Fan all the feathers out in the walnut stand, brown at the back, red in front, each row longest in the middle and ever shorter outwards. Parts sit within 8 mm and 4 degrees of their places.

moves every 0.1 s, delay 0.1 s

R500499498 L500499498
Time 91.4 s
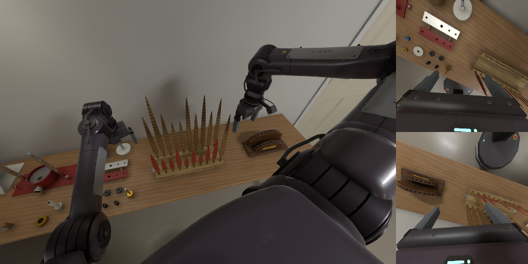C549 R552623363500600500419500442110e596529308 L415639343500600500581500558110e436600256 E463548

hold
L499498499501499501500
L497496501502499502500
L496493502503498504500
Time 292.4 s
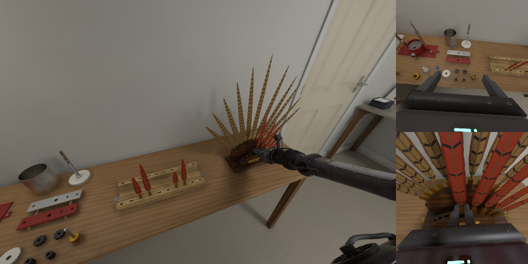C536 R580641397472551582595500532011e619567278 L371585273477571567594500533100e387573164 E480535

R499501499500499500504
hold
hold
hold
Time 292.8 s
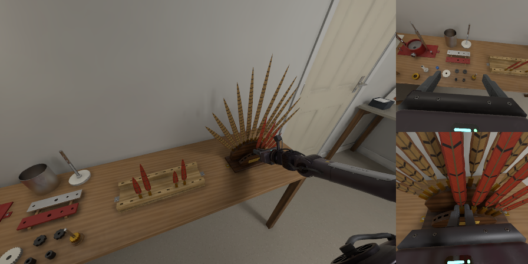C536 R580641398472550582594500533011e619567279 L371585274477571567594500533100e387573165 E480535

hold
R501498497
R503497490
R505495483
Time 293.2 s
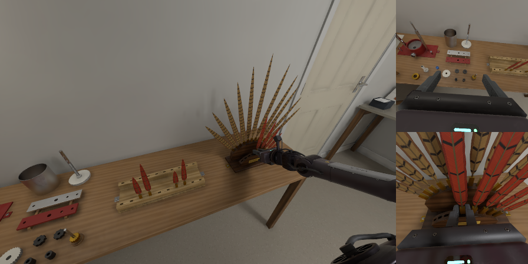C536 R580642397471551581594500533015e619567278 L371585273477571567594500533100e387573164 E480535

R502494475
R494494471500500500511
R477498473
R461501476
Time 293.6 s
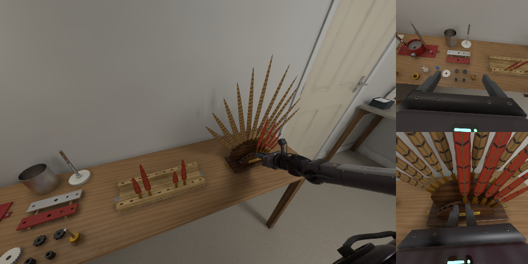C536 R580640388472551581594500533015e619555277 L371585273477571567594500533100e387573164 E480535

R452504477
R450504478
R450503477
R451502477
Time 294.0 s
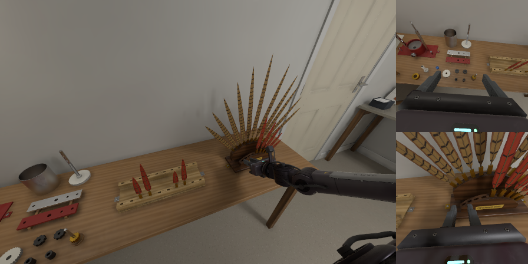C536 R561642378472551581594500533026e619557277 L371585274477571567594500533100e387573164 E480535

R451503477
R450504477
R450503477
R450503477
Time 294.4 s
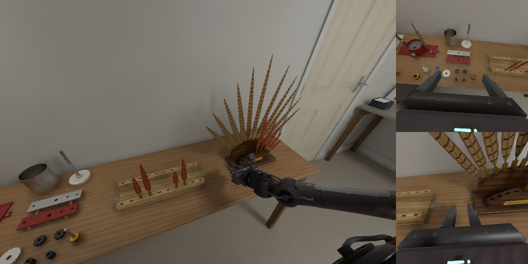C536 R539643369472551581594500533026e618572278 L371585274477571567594500533100e387573164 E480535

R450504476
R451504477
R451503477
R451503477501500500500
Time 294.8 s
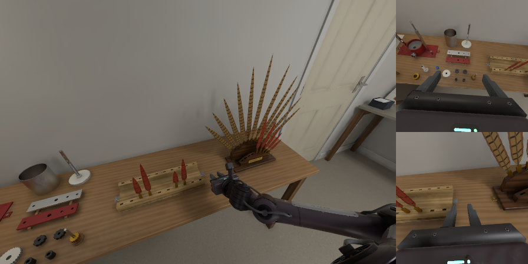C536 R517645359472551581594500533026e611594277 L371585274477571567594500533100e387573164 E480535

R451504476
R450504476
R451504477
R451503478
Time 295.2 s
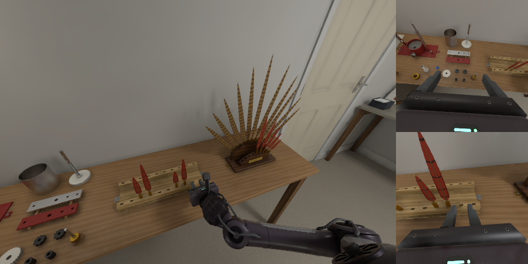C536 R495647349472550582594500533026e593614279 L371585274477571567594500533100e387573164 E480535

R451503478e443520514
R451503478e443515512
R451503480e442513503
R451503482e443510498
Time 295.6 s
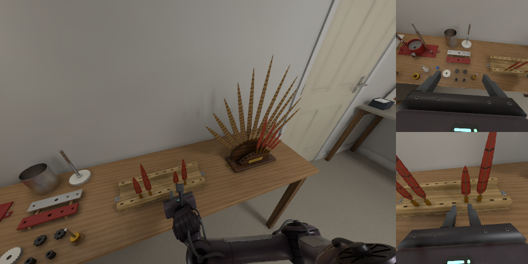C536 R473648340472550582594500533026e568624284 L372585274477571567594500533100e388573164 E480535

R454503487e449506497
R459504494e458502497
R471504506500500501500e475497504
R483505516e489493512
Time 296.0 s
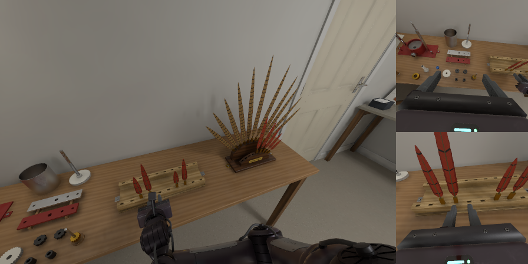C536 R452650335472550582595499533026e546627284 L372585274477571567594500533100e388573165 E480535

R492505519e498492514
R496503516e500492512
R498501509e501495507
R500500502
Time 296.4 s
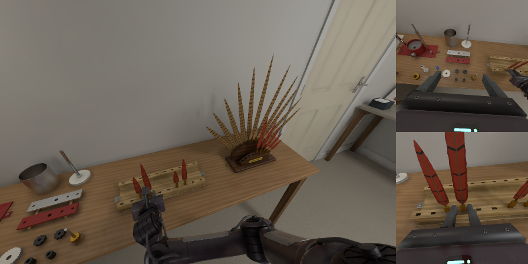C536 R446652342472550582595500532026e543623289 L372585274477571567594500533100e388573164 E480535

hold
hold
hold
hold
hold
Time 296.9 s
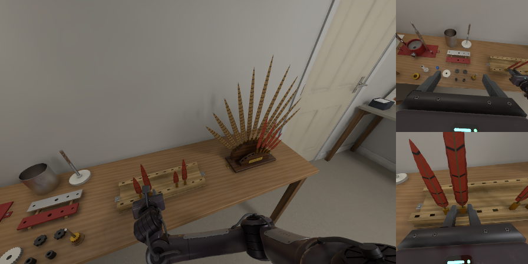C536 R446653343471550582594500533026e544623289 L372585273477571567594500533100e388573164 E480535

R502499500
hold
hold
hold
R501499499500500500481
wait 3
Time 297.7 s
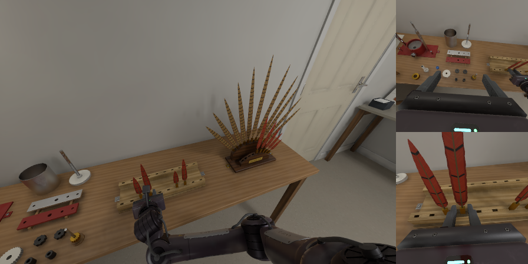C536 R446653343472550582594500533026e544623289 L372585273477571567594500533100e388573164 E480535

hold
hold
R500495499
R500487499e499492513
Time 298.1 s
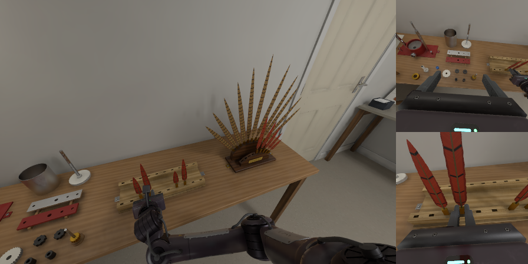C536 R446653343472550582595500533011e544623289 L372585273477571567594500533100e388573164 E480535

R501477498500500500504e499484523
R501470497e498478528
R504471489e497471532
R510478478e491461537
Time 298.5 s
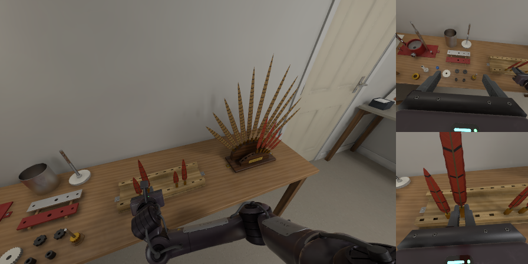C536 R446644343472550582594500533011e543617298 L372585273477571567594500533100e388573164 E480535

R520487480e493455537
R531494493e509460530
R540496507500500498500e531474519
R548496516501500498500e552488508
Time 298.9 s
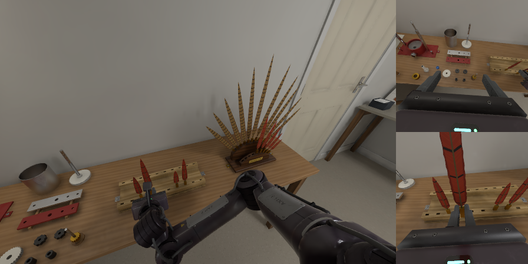C536 R454638336471550582594500533011e544599313 L372585273477571567594499533100e388573165 E480535

R552496520501500498500e566498496
R553496521e571507483
R552495522501500499500
R551496522501500498500
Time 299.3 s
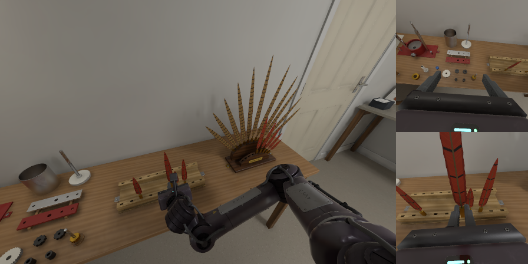C536 R475637344473550582594497533011e570596312 L372585273477571567594500533100e388573164 E480535

R551496522501500498500
R552496522501500498500e557491460
R552496522501500498500
R551496522
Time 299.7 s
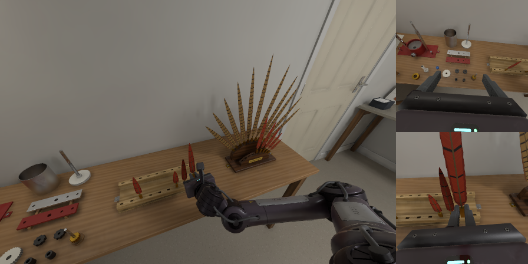C536 R497635354475550583594493533011e597596295 L371585273477571567594500533100e388573164 E480535

R551495522500500498500
R551496522500500497500
R551496522
R551496522501500498500
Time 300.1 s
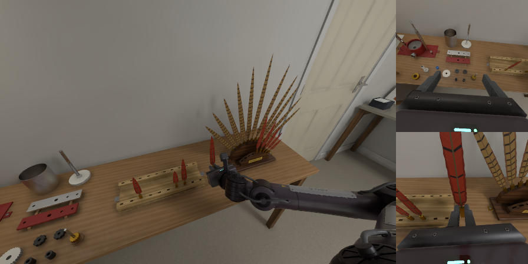C536 R519633364476550583594490533011e613580285 L371585273477571567594500533100e387573164 E480535

R551496521501500498500
R551496522501500498500
R551496522500500498500
R551496522500501498500
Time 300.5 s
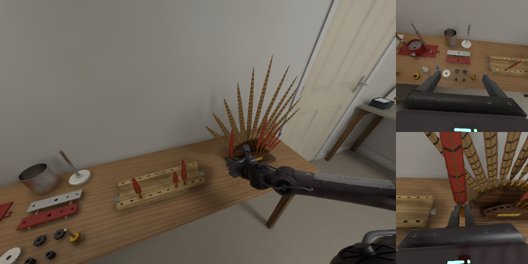C536 R542632373478550584594487533011e619564279 L371585273477571567594500533100e387573164 E480535

R551495522501501498500
R551495522501500498500
R545497521501500498500
R534498521
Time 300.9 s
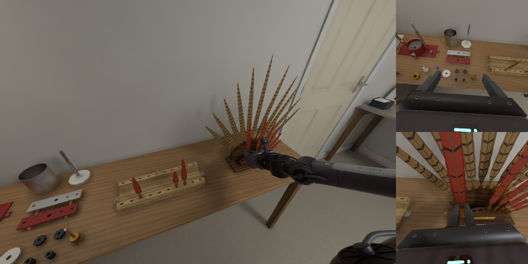C536 R567630384480550584593484532011e620554274 L371585274477571567594500533100e387573164 E480535

R520500521
R505504521
R498508516
R498510508500500499500
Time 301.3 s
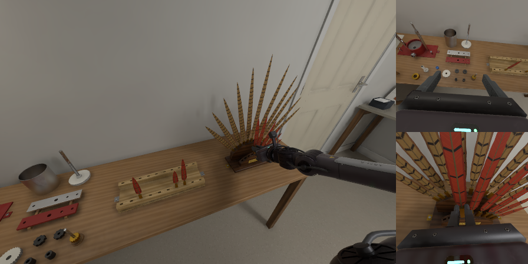C536 R574631393480550584593483532011e620558276 L371585274477571567594500533100e387573164 E480535

R500506502
R501502499
hold
hold
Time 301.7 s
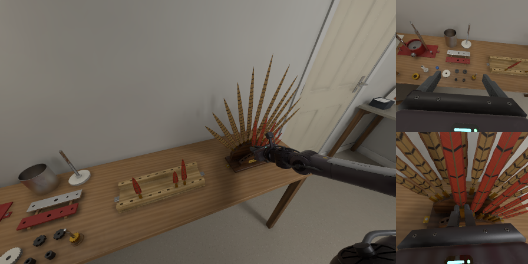C536 R574634395480550584593483532011e619562278 L371585273477571567594500533100e387573164 E480535

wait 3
R499499499
hold
R499499499
hold
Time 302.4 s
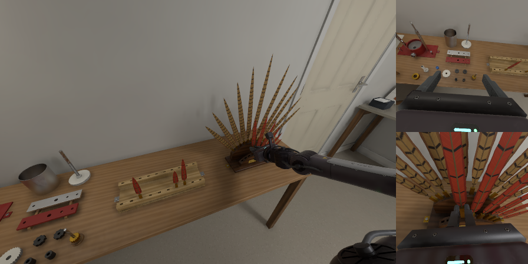C536 R573634395480550584593483532011e619562278 L371585273477571567594500533100e387573164 E480535

hold
R500499500
R500500501
R500502500
R500503500
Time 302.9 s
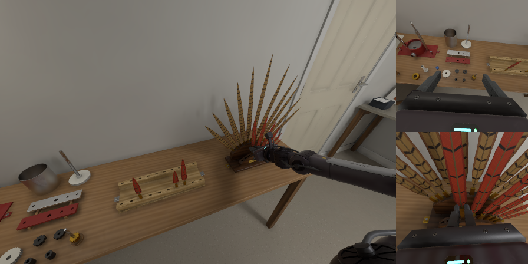C536 R573635396480550584593483532011e619562278 L371585273477571567594500533100e387573164 E480535

R501505499
R502506499
R502506499500500500500
hold
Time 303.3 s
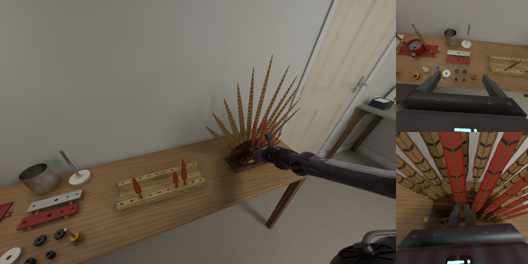C535 R573636396480549585593483532011e619564279 L371585274477571567594500533100e387573165 E480535

hold
hold
R500501499
R499497498
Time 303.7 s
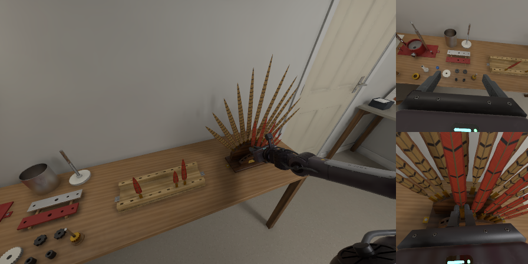C535 R573636396480549585593483532011e619564279 L371585274477571567594500533100e387573165 E480535

R500495497
R502495497
R501499497
R500502498
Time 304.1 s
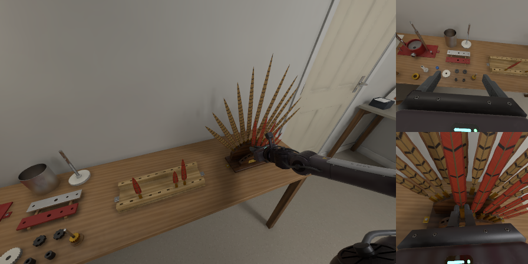C536 R573635395480550584593483532011e619562278 L371585273477571567594500533100e387573164 E480535

R501505500
R502508500
hold
hold
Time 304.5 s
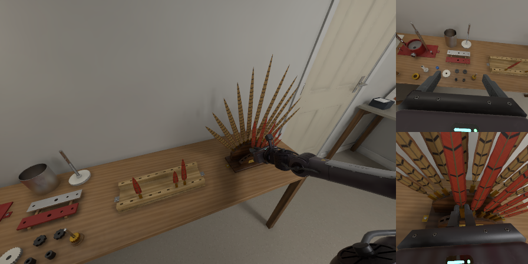C536 R574637395480550584593483532011e619563278 L371585274477571567594500533100e387573164 E480535

R500499499
hold
R500500499
R501503498
R502508497
R502510498
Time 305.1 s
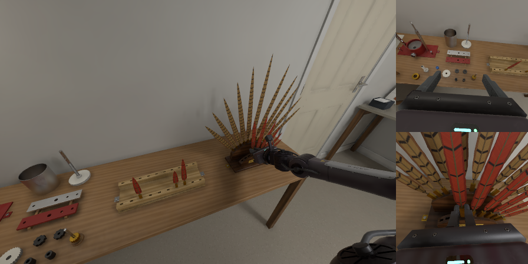C536 R574638395480550584593483532011e619564279 L371585273477571567594500533100e387573164 E480535

R501510498
R500507498
R500504497499500500510
R500501497499500500504
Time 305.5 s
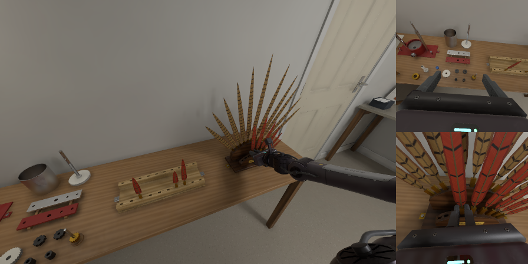C536 R574642395480549585593482532011e618566279 L371585273477571567594500533100e387573164 E480535

hold
hold
hold
R500500499
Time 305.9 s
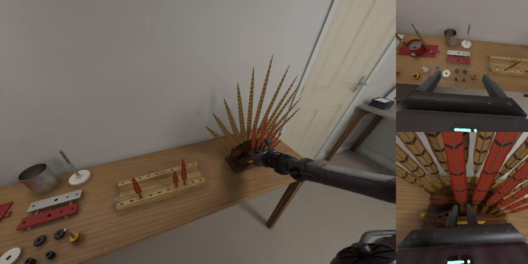C536 R574642395480550584593483532017e618566279 L371585273477571567594500533100e387573164 E480535

R500499498
R502497492
R504495483
R501494475
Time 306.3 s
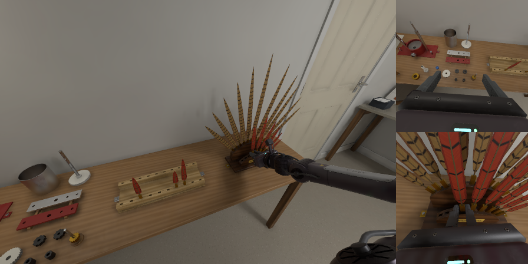C536 R575642392480550584593483532015e619565278 L371585273477571567594500533100e387573164 E480535

R493495470500500501511
R476499471500500502500
R460503474500500503500
R452506475499500503500
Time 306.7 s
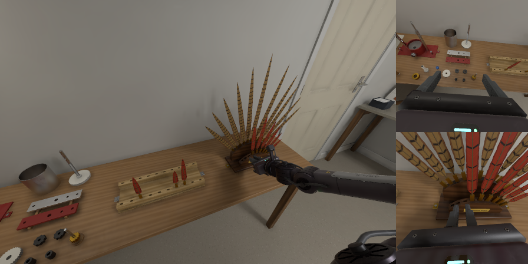C536 R568641381479550584593485532015e620558276 L371585274477571567594500533100e387573165 E480535

R450506476499500503500
R450505476499500504500
R451505474499500504500
R451505474499500503500
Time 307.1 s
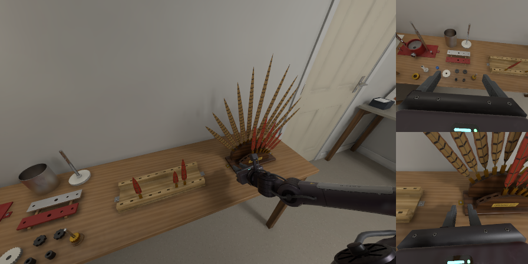C536 R546644371477550583594490532026e619566278 L371585274477571567594500533100e387573164 E480535

R451506475499499503500
R451506475499499504500e485537510
R451505475500500504500e482539510
R450505475500500503500
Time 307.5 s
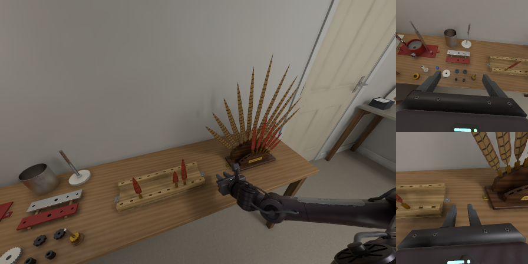C536 R524647360474550582594495533026e615580282 L371585274477571567594500533100e387573164 E480535

R450506475499500503500
R450506478
R450505481500500502500
R453504486
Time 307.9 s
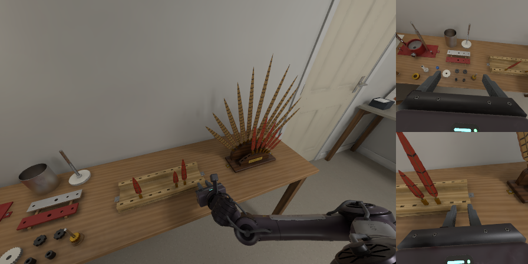C536 R502649351472550582595499533026e602600285 L371585274477571567594500533100e387573164 E480535

R458503493
R469504506
R482505516
R491505519
